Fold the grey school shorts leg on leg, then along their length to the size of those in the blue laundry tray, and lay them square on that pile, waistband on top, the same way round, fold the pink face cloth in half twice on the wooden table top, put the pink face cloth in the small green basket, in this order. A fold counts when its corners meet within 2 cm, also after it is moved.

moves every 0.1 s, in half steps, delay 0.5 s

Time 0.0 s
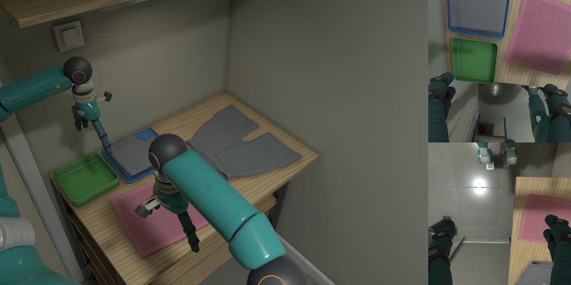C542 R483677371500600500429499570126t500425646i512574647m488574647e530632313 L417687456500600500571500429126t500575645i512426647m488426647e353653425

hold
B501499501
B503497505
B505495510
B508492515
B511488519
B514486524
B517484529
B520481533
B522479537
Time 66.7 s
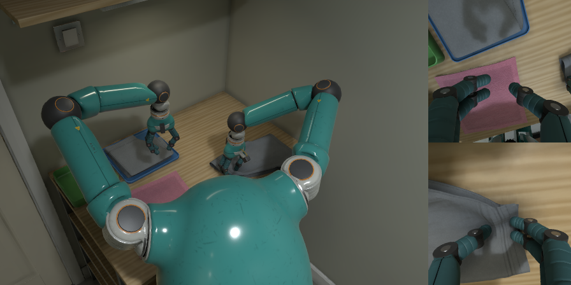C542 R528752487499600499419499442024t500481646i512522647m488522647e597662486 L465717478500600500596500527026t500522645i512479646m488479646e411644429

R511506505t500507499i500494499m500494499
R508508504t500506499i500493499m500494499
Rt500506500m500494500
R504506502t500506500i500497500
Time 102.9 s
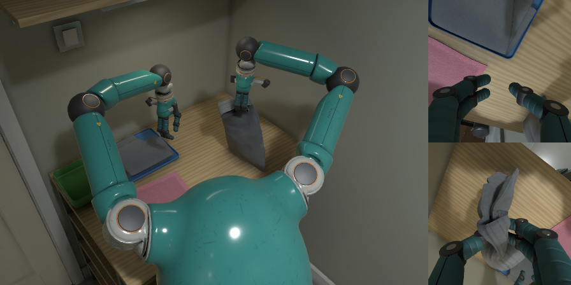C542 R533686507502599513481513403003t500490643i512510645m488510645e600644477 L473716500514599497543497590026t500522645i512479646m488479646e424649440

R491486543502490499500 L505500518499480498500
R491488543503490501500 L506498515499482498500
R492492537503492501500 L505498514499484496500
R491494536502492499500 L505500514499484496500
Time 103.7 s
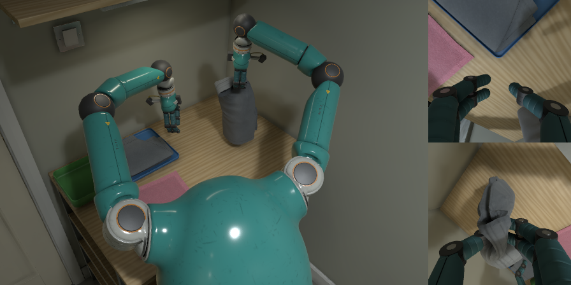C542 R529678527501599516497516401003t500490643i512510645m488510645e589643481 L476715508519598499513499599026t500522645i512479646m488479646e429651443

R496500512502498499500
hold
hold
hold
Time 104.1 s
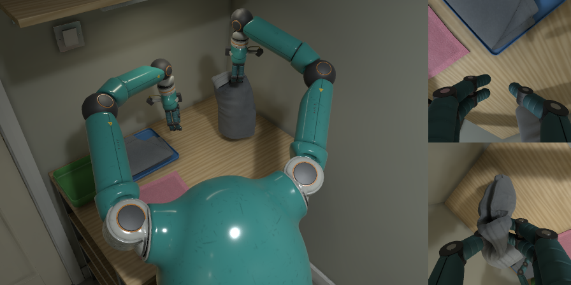C542 R527677535500599517502517402003t500490643i512510645m488510645e584642482 L476715510520598500502499600026t500522645i512479646m488479646e431652444

R500500500
hold
hold
hold
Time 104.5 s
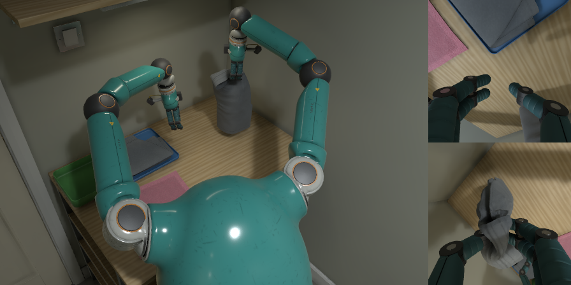C542 R527677537500598518504518402003t500490643i512510645m488510645e583643483 L477715511521598500499500600026t500522645i512479646m488479646e431652444

hold
hold
hold
hold
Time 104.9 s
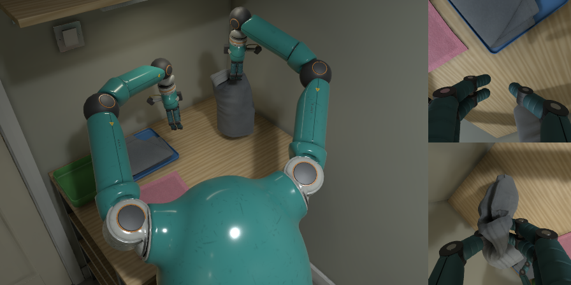C542 R527677537500598518504518402003t500490643i512510645m488510645e583643483 L477715511521598500499500600026t500522645i512479646m488479646e431652444

hold
hold
hold
hold
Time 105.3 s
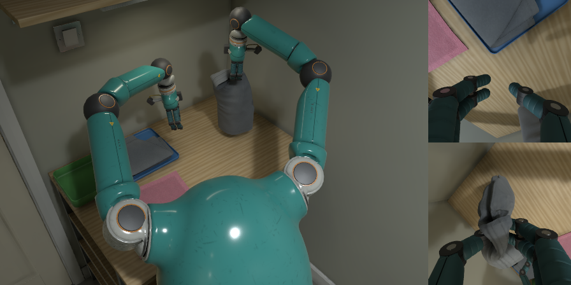C542 R527677537500598518504518402003t500490643i512510645m488510645e583643483 L477715511521598500499500600026t500522645i512479646m488479646e431652444

hold
hold
hold
hold
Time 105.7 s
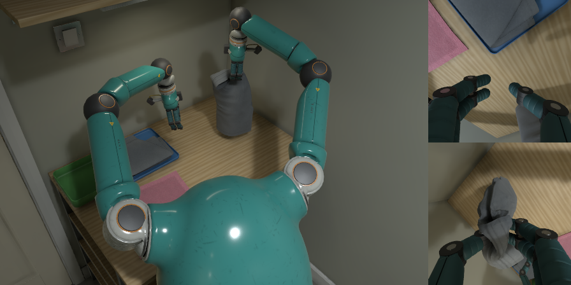C542 R527677537500598518504518402003t500490643i512510645m488510645e583643483 L477715511521598500499500600026t500522645i512479646m488479646e431652444

hold
hold
hold
hold
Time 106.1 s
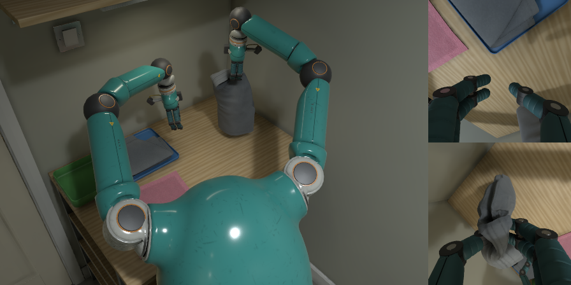C542 R527677537500598518504518402003t500490643i512510645m488510645e583643483 L477715511521598500499500600026t500522645i512479646m488479646e431652444

hold
hold
hold
hold
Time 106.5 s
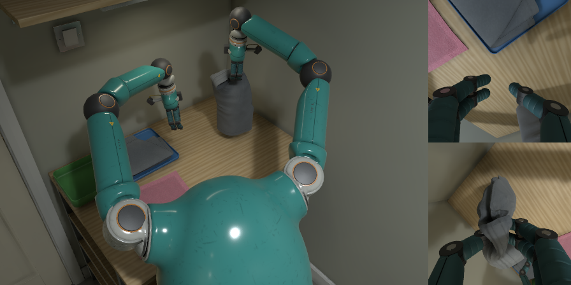C542 R527677537500598518504518402003t500490643i512510645m488510645e583643483 L477715511521598500499500600026t500522645i512479646m488479646e431652444

hold
hold
hold
hold
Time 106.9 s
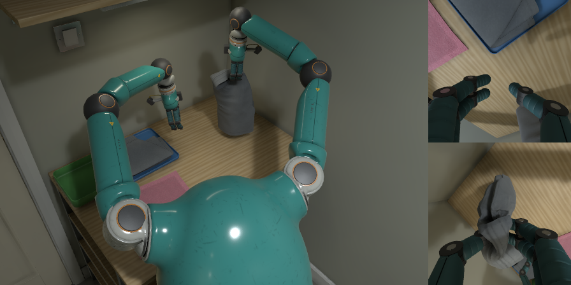C542 R527677537500598518504518402003t500490643i512510645m488510645e583643483 L477715511521598500499500600026t500522645i512479646m488479646e431652444

hold
hold
hold
hold
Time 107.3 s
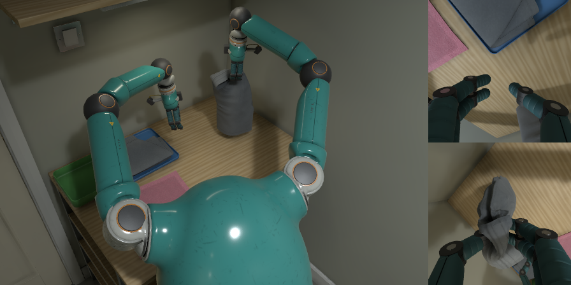C542 R527677537500598518504518402003t500490643i512510645m488510645e583643483 L477715511521598500499500600026t500522645i512479646m488479646e431652444

hold
hold
hold
hold
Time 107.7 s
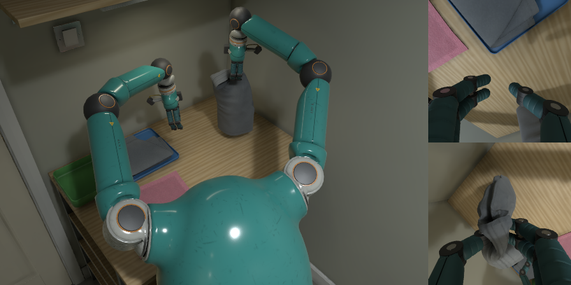C542 R527677537500598518504518402003t500490643i512510645m488510645e583643483 L477715511521598500499500600026t500522645i512479646m488479646e431652444

hold
hold
hold
hold
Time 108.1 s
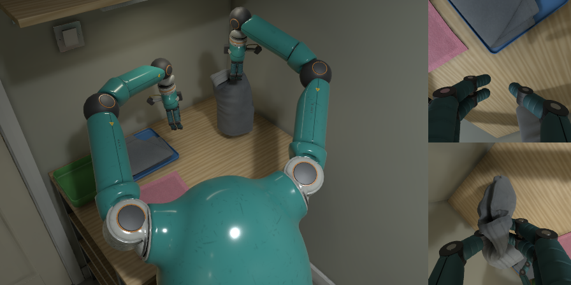C542 R527677537500598518504518402003t500490643i512510645m488510645e583643483 L477715511521598500499500600026t500522645i512479646m488479646e431652444

hold
hold
hold
R499504496
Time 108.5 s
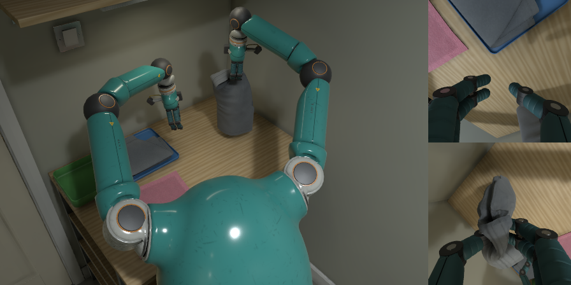C542 R527677537500598518504518402003t500490643i512510645m488510645e583643483 L477715511521598500499500600026t500522645i512479646m488479646e431652444

R499508491
R500510490498500501500
R501512487
R500514486497498499500
R499514481
R499518481497500499500
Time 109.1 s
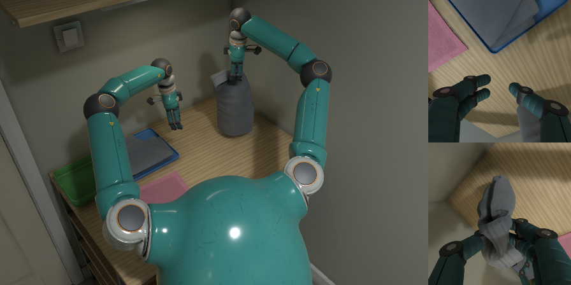C542 R527678536500598518504518402002t500490643i512510645m488510645e583643483 L477715511521598500499500600026t500522645i512479646m488479646e431652444

R500520478496500501500
R500522476
R501524473497500499500
R501526470497500499500
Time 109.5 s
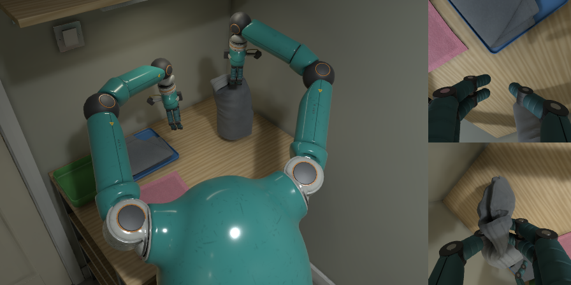C542 R527681533500599516505516401002t500490643i512510645m488510645e586644483 L477715511521598500499500600026t500522645i512479646m488479646e431652444

R500526468496500501500e517504496
R502528467e517500493
R502530464497500499500
R500530461497500499500
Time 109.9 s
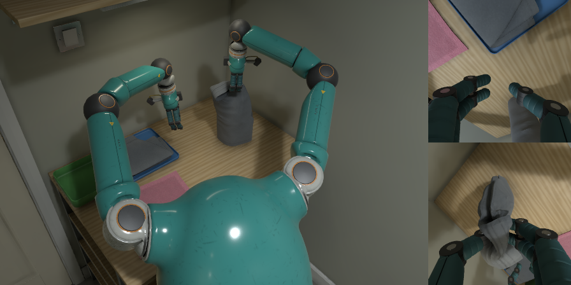C542 R527686527500599514505514401002t500490643i512510645m488510645e589646482 L477715511521598500499500600026t500522645i512479646m488479646e431652444

R499532460496500501500
R500532458
R502534457496500501500
R501534456
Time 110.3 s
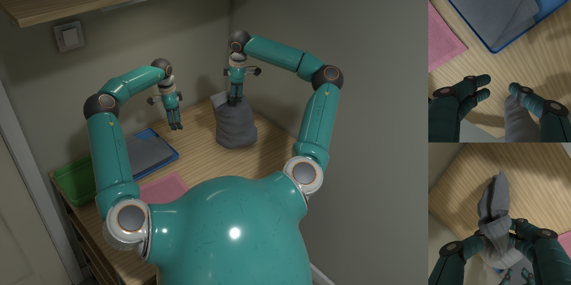C542 R527693520501599512504512401002t500490643i512510645m488510645e593646481 L477715511521598500499500600026t500522645i512479646m488479646e431652444

R498534455496500501500
R500532454
R500534454496500501500e509502496
R501532456
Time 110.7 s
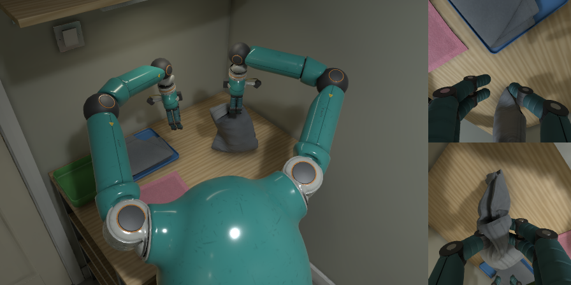C542 R527700511500600510504510401002t500491643i512510645m488510645e597648481 L477715511521598500499500600026t500522645i512479646m488479646e431652444

R502532454497500499500
R501530453496500501500
R500530454496500501500
R499528457
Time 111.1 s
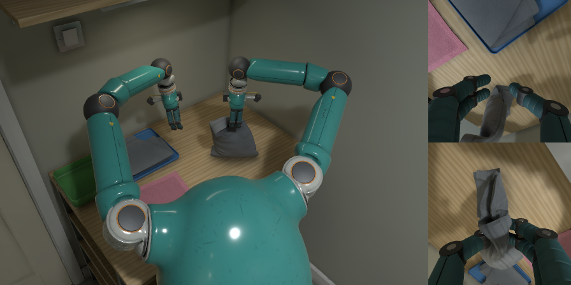C542 R527708500500600507504507400002t500491643i512510645m488510645e600650480 L477715511521598500499500600026t500522645i512479646m488479646e431652444

R500526458497498499500
R500524461
R500522461496500501500
R499520464e496498501
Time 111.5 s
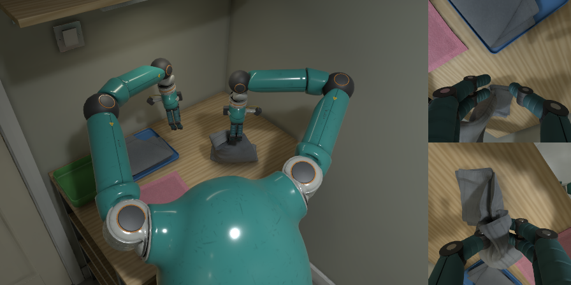C542 R527715490500600505504505400002t500491643i512510645m488510645e601651480 L477715511521598500499500600026t500522645i512479646m488479646e431652444

R500520466497500499500e494496502
R501518470497500499500
R501516473
R502514474497500499500
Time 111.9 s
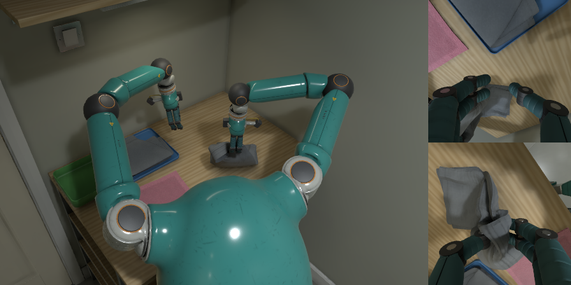C542 R527720481500600503504503400002t500491643i512510645m488510645e601653480 L477715511521598500499500600026t500522645i512479646m488479646e431652444

R500510478
R500506486
hold
hold
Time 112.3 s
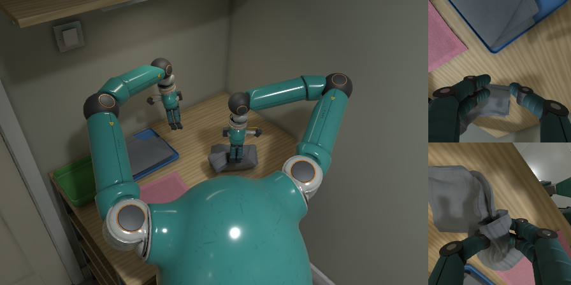C542 R527724474500600501504501400002t500491643i512510645m488510645e600652481 L477715511521598500499500600026t500522645i512479646m488479646e431652444

hold
hold
hold
R500500500 L510504500498494501500t500505500i500494500m500495500
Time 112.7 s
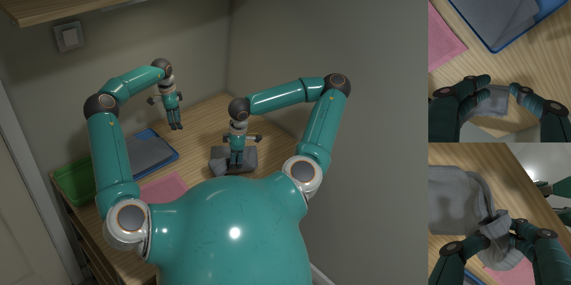C542 R527726471500600501504501400002t500491643i512510645m488510645e600653481 L477715511521598500499500600026t500522645i512479646m488479646e431652444

R498502501 L519508504498490501500t500513500i500487500m500487500
L527512503498486501500m500488500
R500502500 L529514504498484501500
R500502500 L532514504498482501500
R500504500 L535516505498480501500
R500504500 L537518504498480501500
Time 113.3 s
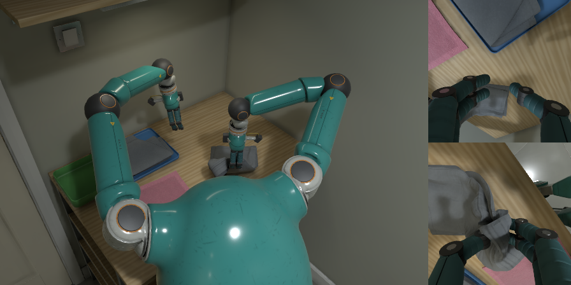C542 R527726471500600501504501400002t500491643i512510645m488510645e600653481 L479716511520598500495500600035t500527646i512474647m488474647e433652445

R500504500 L538520505498478501500
R500504500 L539522504498476501500
R500504500 L539524504497474502500
R500504500 L539524504497474502500
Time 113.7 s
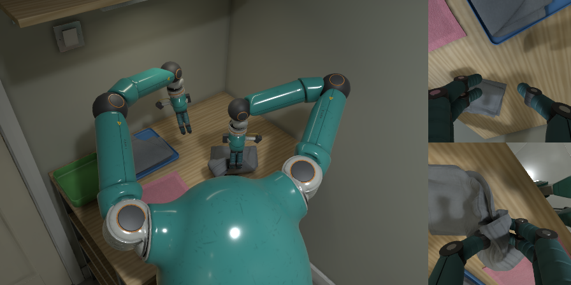C542 R527727472500600500504500400002t500491643i512510645m488510645e599653482 L486719512519598502482502598052t500535645i512466647m488466647e438653447

R500506500 L538524505498474501500
R500506500 L538526505498472501500e539508507
R500504500 L538528505497472502500e543512506
R501504502 L537528504497472502500e542512505
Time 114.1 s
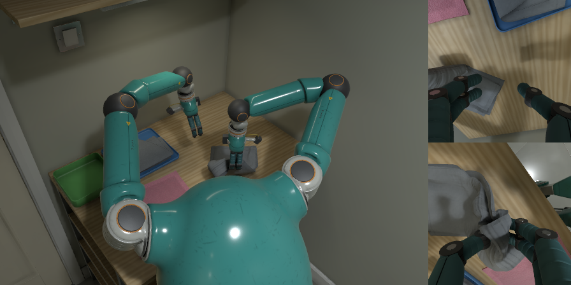C542 R527728472500600501504501400002t500491643i512510645m488510645e599654482 L493723513518598503467503594052t500535645i512466647m488466647e443654448

R500504500 L532528504497472502500
R500506500 L529528504496474501500
R500504500 L528528502498474501500
R500504500 L526528502498474501500
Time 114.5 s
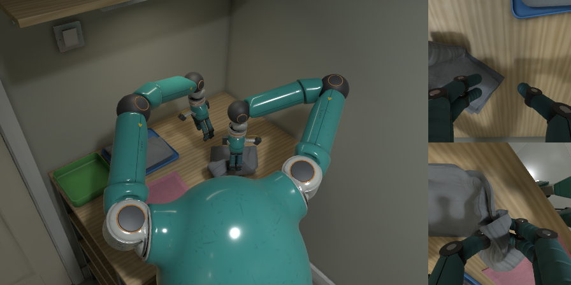C542 R527729472501600500504500400002t500491643i512510645m488510645e599654482 L503730515515599504445505584052t500535645i512466647m488466647e454657451

R500504500 L524526503498474501500
R500504500 L521526502497476502500
R500504500 L519524504497478502500
R500504500 L517524503498478501500
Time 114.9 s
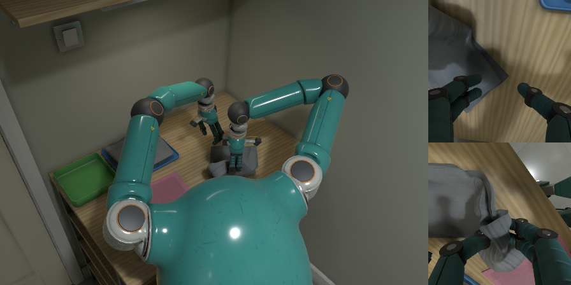C542 R527730472501600500504500400002t500491643i512510645m488510645e599655483 L509736515513599505429506570052t500535645i512466647m488466647e462661452

R500504500 L513524501498480501500
R500504500 L513520501498482501500
L512518499498484501500
R501502502 L508516502498486501500
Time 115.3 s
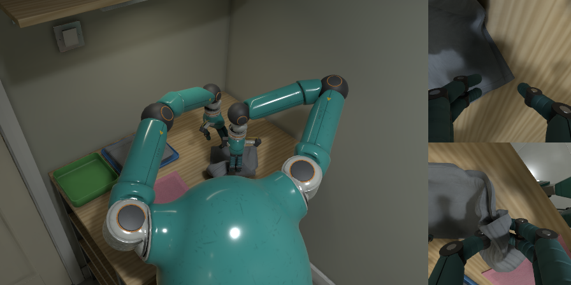C542 R527731472500600501504501400002t500491643i512510645m488510645e599655483 L514742516511599505417506556052t500535645i512466647m488466647e468666452

L506514501498488501500
R500502500
hold
R500500500 L500500500
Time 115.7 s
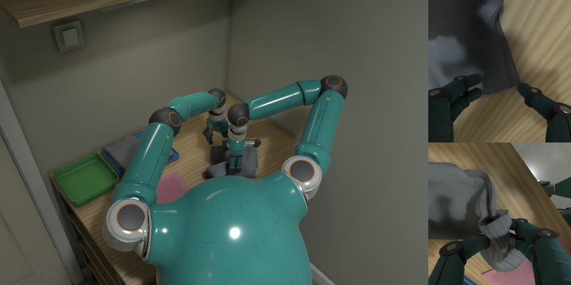C542 R527732472500600500504500400002t500491643i512510645m488510645e599656483 L517746516509599505410506543052t500535645i512466647m488466647e472670452

hold
hold
L500502500
L501508502
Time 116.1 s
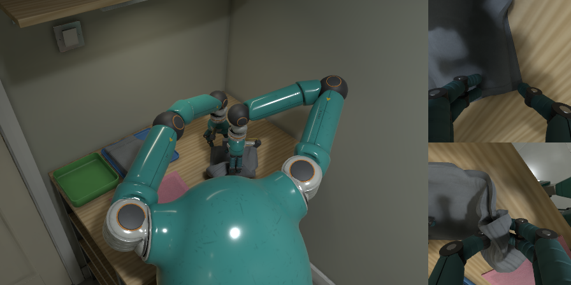C542 R527732472500600500504500400002t500491643i512510645m488510645e599656483 L518748516508600505408506538052t500535645i512466647m488466647e474672452

L502516503
L502518503
L499516503
L498510501
L500508500
L500506500
hold
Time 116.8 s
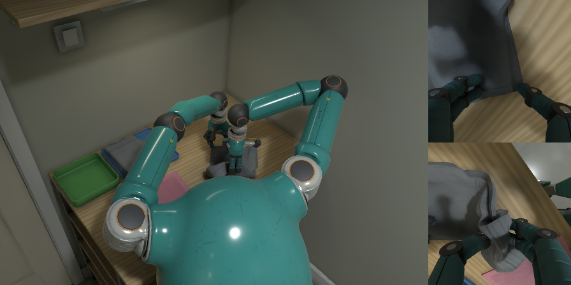C542 R527732472500600501504500400002t500491643i512510645m488510645e599656483 L518750517509600505408506538052t500535645i512466647m488466647e475674452

L500504500
L500502500
hold
hold
hold
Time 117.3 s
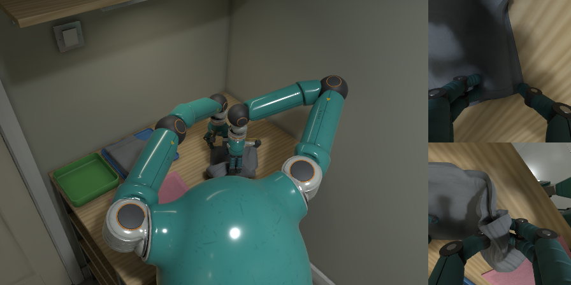C542 R527732472500600501504500400002t500491643i512510645m488510645e599656483 L518752517508600505408506538052t500535645i512466646m488466647e476676452

L498502501500498500500t500496500i500505500m500505500
L497502502499496498500t500495500
L495502503499494498500m500505500
L495502503499494498500t500495500i500505500m500505500
L495504503501494497500i500505500
L495504503501494497500t500492498i500507499m500507499
L495502503499496498500t500482495i500514497m500514497
L497502502t500479493i500517495m500517495
